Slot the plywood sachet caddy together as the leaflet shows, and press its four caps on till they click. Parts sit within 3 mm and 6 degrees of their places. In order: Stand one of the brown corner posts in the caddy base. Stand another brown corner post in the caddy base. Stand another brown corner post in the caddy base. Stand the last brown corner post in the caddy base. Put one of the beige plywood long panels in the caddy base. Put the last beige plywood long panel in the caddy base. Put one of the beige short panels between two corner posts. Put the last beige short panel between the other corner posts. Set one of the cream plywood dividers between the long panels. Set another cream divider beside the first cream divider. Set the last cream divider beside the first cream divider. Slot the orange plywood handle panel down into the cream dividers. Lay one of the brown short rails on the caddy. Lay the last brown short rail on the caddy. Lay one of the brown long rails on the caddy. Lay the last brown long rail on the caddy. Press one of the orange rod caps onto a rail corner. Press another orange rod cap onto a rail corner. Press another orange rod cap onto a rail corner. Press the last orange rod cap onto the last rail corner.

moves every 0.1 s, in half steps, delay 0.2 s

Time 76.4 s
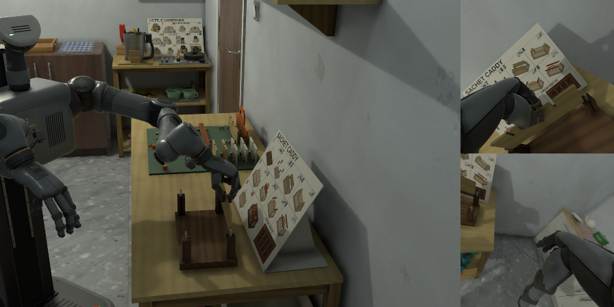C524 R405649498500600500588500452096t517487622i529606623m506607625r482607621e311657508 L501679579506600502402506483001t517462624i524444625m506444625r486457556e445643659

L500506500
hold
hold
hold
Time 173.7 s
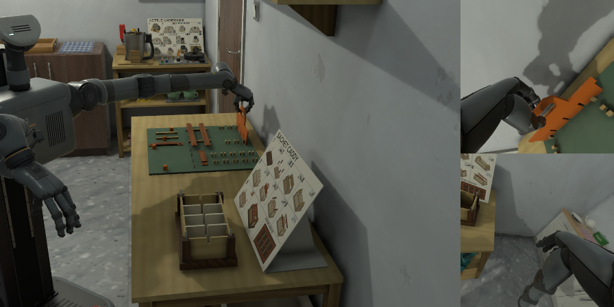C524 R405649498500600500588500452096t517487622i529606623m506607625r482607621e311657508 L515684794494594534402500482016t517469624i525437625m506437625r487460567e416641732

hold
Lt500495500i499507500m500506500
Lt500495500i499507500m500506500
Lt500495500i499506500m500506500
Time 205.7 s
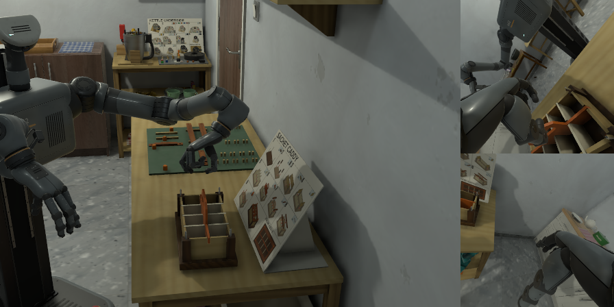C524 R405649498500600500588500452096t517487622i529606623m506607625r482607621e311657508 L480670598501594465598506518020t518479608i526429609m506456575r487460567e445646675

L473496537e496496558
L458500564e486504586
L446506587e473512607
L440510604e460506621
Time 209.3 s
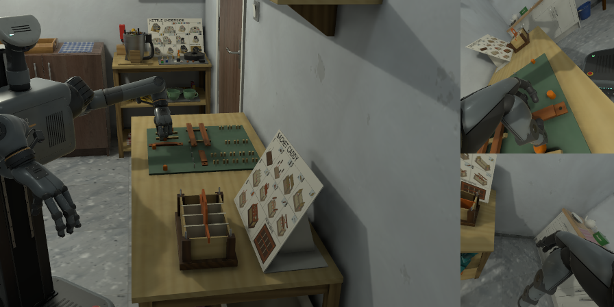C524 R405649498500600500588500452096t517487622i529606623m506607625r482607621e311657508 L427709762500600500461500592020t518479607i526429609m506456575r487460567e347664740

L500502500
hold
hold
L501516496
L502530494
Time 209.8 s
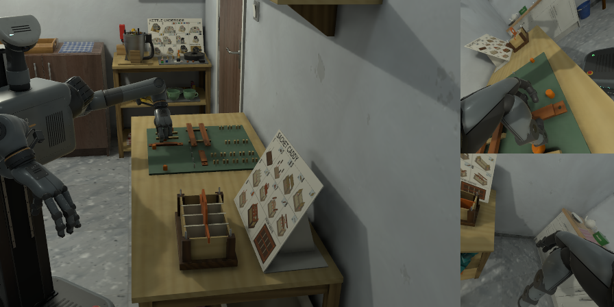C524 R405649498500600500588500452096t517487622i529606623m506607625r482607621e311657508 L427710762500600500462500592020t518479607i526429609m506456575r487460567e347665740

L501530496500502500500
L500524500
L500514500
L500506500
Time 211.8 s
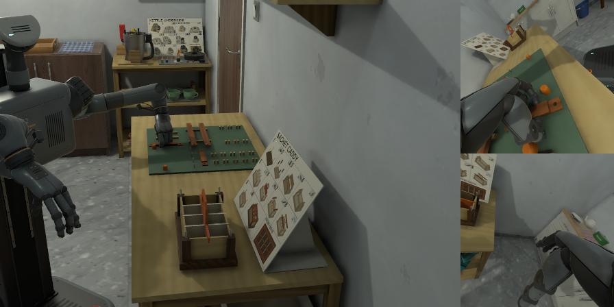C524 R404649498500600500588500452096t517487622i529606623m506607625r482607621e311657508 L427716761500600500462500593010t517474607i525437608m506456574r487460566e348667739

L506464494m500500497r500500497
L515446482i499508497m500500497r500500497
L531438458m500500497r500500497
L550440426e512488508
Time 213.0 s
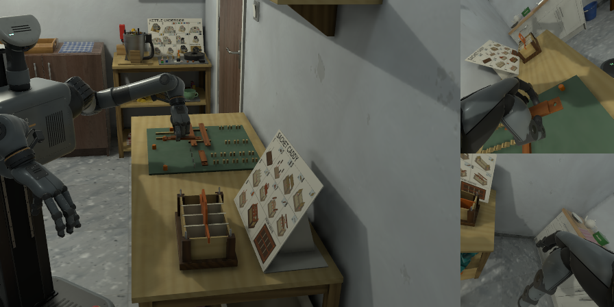C524 R405649498500600500588500452096t517487622i529606623m506607625r482607621e311657508 L453692718499600501462499593009t517472607i525437609m506456565r487459558e363663743

L546478374e571486502
L543480371e578480501
L539482370e583474496
L537482369e589466492
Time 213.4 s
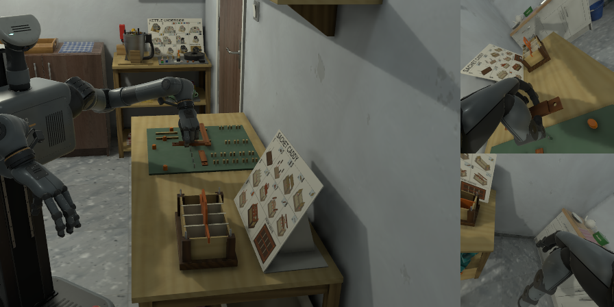C524 R405649498500600500588500452096t517487622i529606623m506607625r482607621e311657508 L463687691500600501462499592010t517472607i525437609m506455563r487458557e379659744

L533484368e594458485
L530484367496500499500e594452476
L526486372
L521488380
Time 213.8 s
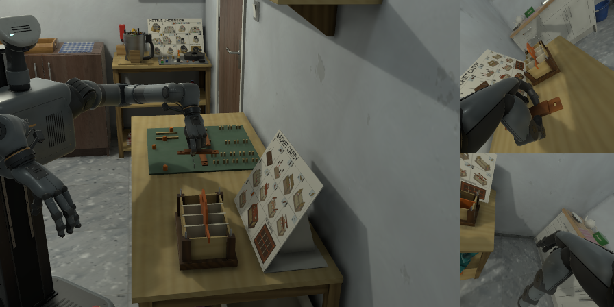C524 R405649498500600500588500452096t517487622i529606623m506607625r482607621e311657508 L470684662499600501462499592010t517472607i525437609m506455563r487458557e399650741

L517490385e582480451
L514492380e581536434
L512496375e580560419
L506500386
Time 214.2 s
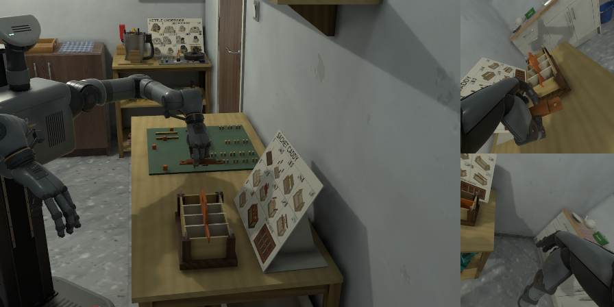C524 R404649498500600500588500452096t517487622i529606623m506607625r482607621e311657508 L474682637500600500462500592010t517472607i525437609m506455563r487458557e418646730

L502504406
L500512437
L501520466
L499520489
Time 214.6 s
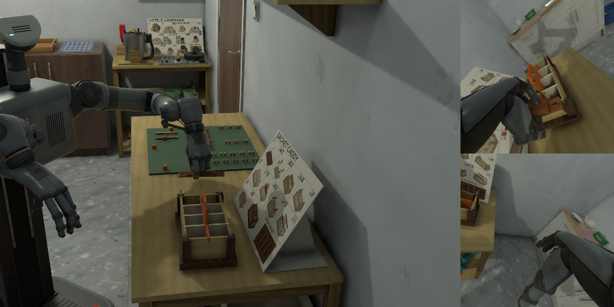C524 R405649497500600500588500452096t517487622i529606623m506607625r482607621e311657508 L475683613500600500462500592010t517472607i525437609m506455563r487458557e429654715

L501516498
L500510500
L500506500
hold
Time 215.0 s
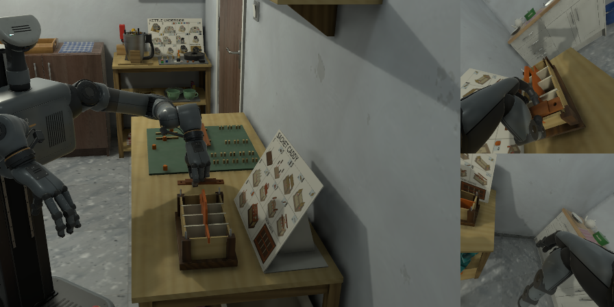C524 R405649498500600500588500452096t517487622i529606623m506607625r482607621e311657508 L475686612500600499461501592010t517472607i525437609m506455563r487458557e429656714

L500502500
hold
hold
hold
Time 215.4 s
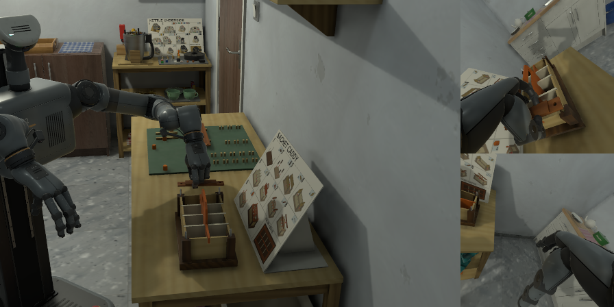C524 R405649498500600500588500452096t517487622i529606623m506607625r482607621e311657508 L475687612500600499462501592010t517472607i525437609m506455563r487458557e429656714

L498504499501500498500
L498510499
L498514499
L498514499498498499500
L498514499
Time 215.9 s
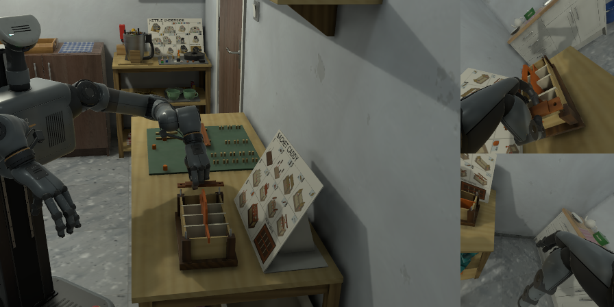C524 R405649498500600500588500452096t517487622i529606623m506607625r482607621e311657508 L475688612501600500462501592010t517472607i525437609m506455563r487458557e429657714

L499516502500500500500
L499518502
L499522502
L499520502
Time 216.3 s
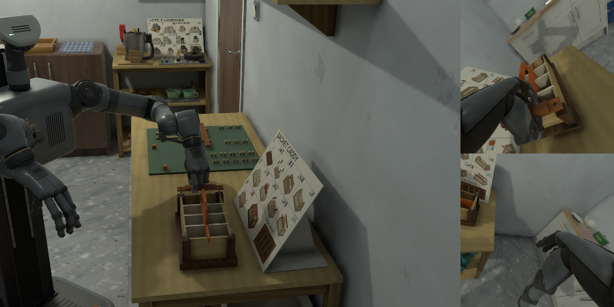C524 R405649498500600500588500452096t517487622i529606623m506607625r482607621e311657508 L475692612501600499461501592010t517472607i525437609m506455563r487458557e428659714

L499516502
L500508500
L502504501
hold
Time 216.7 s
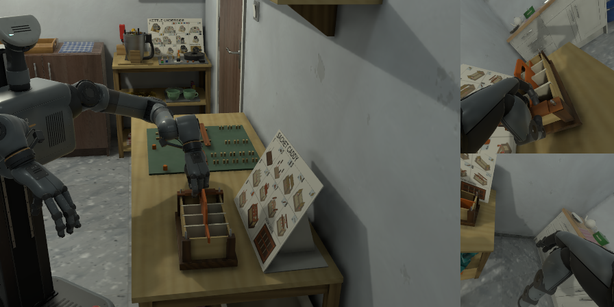C524 R405649498500600500588500452096t517487622i529606623m506607625r482607621e311657508 L475695612501600499461501592009t517472607i525437609m506455563r487458557e427660715

L500500500
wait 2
Lt501497499i500504498
Lt500501500i500501500
Li500499500
Lt500502500i500498500
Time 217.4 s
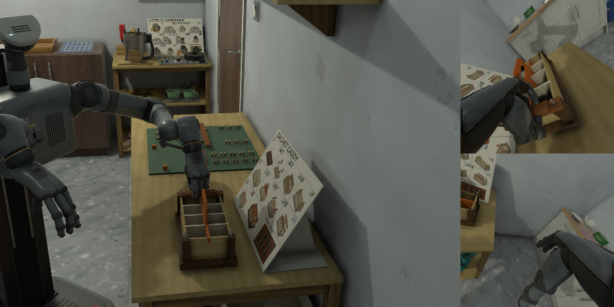C524 R405649498500600500588500452096t517487622i529606623m506607625r482607621e311657508 L475696612501600499461501592010t517473608i525437609m506455563r487458557e427660715

Lt500502500i500498500
Lt500503500i500497500
Lt500506501i501493500m500501504r500501504
Lt500504500m500502507r500502506
Lm500501508r500502506
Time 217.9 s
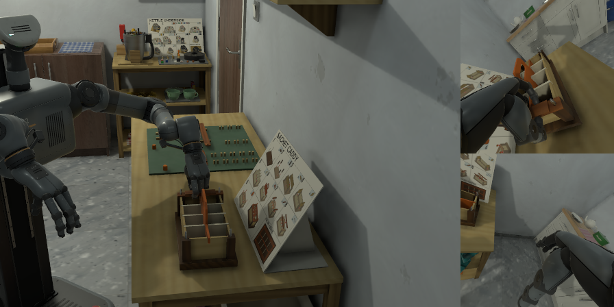C524 R405649498500600500588500452096t517487622i529606623m506607625r482607621e311657508 L475696612501600499461501592017t517477608i526432609m506455564r487458558e427660715

Lm500500506r500501505
Lm500499505r500500504
hold
L500488500m500500502
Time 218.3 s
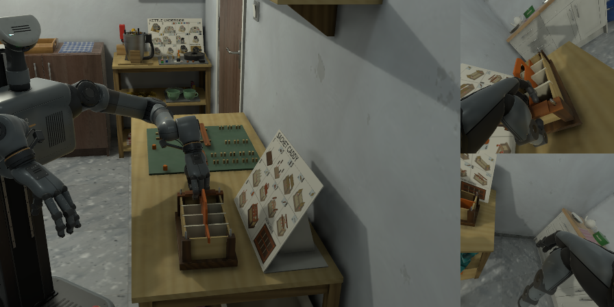C524 R405649498500600500588500452096t517487622i529606623m506607625r482607621e311657508 L475696612501600499461501592020t517479608i526428609m506456573r487460565e427660715

L500470500r500500501
L508458521500496500500
L523458556500488500500
L535468592500476500500
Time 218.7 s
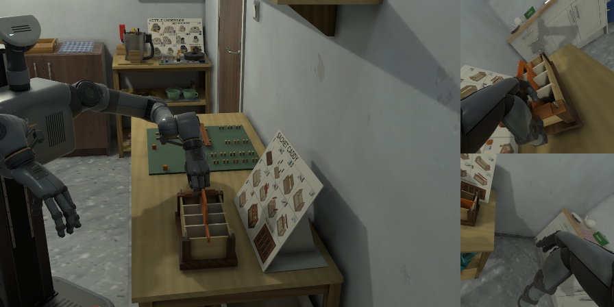C524 R405649498500600500588500452096t517487622i529606623m506607625r482607621e311657508 L476690613501600499460501592020t517479608i526428609m506456575r487460567e428657716

L539482616500464500500
L536494628499454502500
L530500632499448502500
L524506632502444501500e426474558
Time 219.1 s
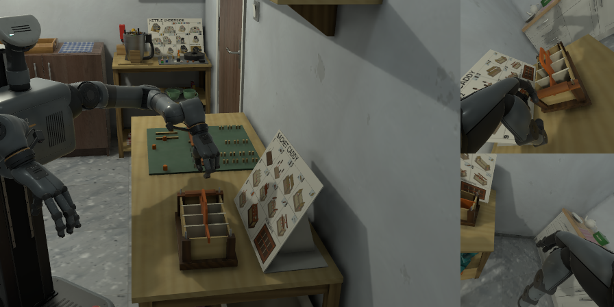C524 R405649498500600500588500452096t517487622i529606623m506607625r482607621e311657508 L483686637501600499438502579020t517479608i526428609m506456575r487460567e417648730

L515510632502442501500e425498547
L509512632502440501500e424522538
L503514632502438501500
L496516632501438503500
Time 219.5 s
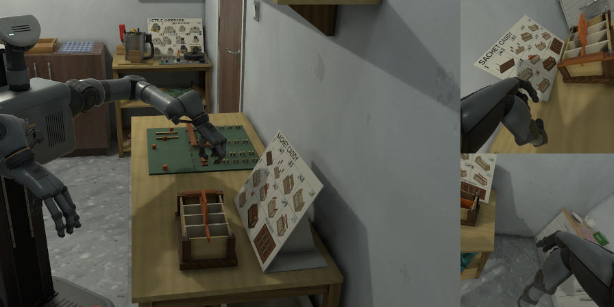C524 R405649498500600500588500452096t517487622i529606623m506607625r482607621e311657508 L487687665501600499411501546020t517479608i526428609m506456575r487460567e401647740

L491520634501438503500
L485524634502440501500
L479528634502442501500
L471532632500444500500e429528504
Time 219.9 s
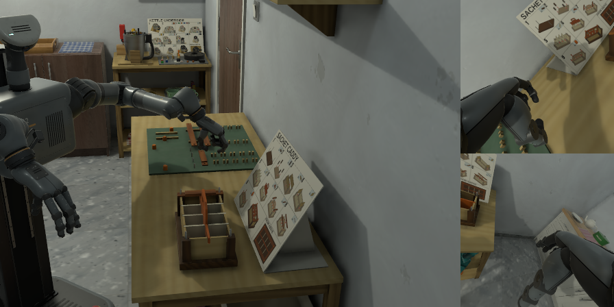C524 R405649498500600500588500452096t517487622i529606623m506607625r482607621e311657508 L485691693501600500400501503020t517479608i526428609m506456575r487460567e385655744

L464540627499448502500e430522502
L462548614501460503500e433520499
L463556593502472501500e441518495
L472556565502484501500
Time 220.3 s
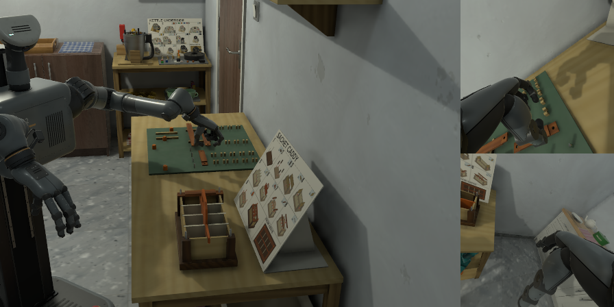C524 R405649498500600500588500452096t517487622i529606623m506607625r482607621e311657508 L478698720500600499406500467020t517479608i526428609m506456575r487460567e370660745

L486548531
L496536507
L500522500
L500510500
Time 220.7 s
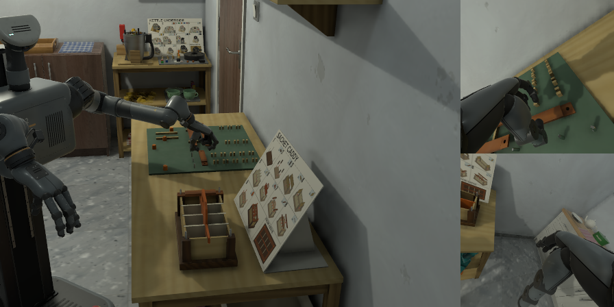C524 R405649498500600500588500452096t517487622i529606623m506607625r482607621e311657508 L474708729500600500408500461020t517479608i526428609m506456575r487460567e364663743

L500504500
hold
hold
hold
